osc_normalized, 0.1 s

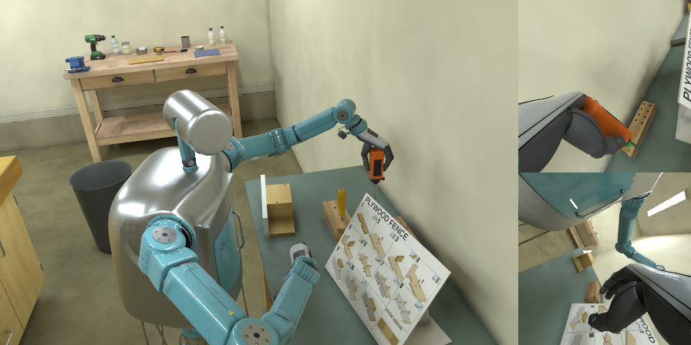R 357 31 183, 25 52 -82, -36 83 43, 40, tips 15 20 125, 21 74 125, 4 75 125. L 557 435 298, 3 -3 -100, -100 8 -3, 35, tips 26 -22 124, 22 -73 126, 2 -69 124. Base. Camera 471 -996 1055, -20 86 -47, 98 18 -8

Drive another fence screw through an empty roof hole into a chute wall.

[0.000, 0.000, 0.000, 0.000, 0.000, 0.000, 0.17, 0.000, 0.000, 0.000, 0.000, 0.000, 0.000, 0.000, 0.000, 0.000, 0.000, 0.000, 0.000, 0.000, 0.000, 0.000, 0.59, 0.000, 0.000, 0.000, 0.000, 0.000, 0.000, 0.000, 0.000, 0.000, 0.040, -0.065, 0.021]
